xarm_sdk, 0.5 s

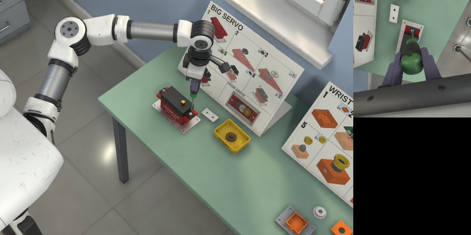R 787 -125 260, 1 1 -100, -91 -42 -2, 31. Camera 7 -647 1494, 43 33 -84, 66 -75 5
arm.set_servo_cartesian([786.5, -124.6, 260.3, -179.1, -0.1, -65.1])
arm.set_gripper_position(241)

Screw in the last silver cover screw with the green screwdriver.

arm.set_servo_cartesian([789.5, -121.0, 260.3, -179.7, -0.8, 2.8])
arm.set_gripper_position(167)
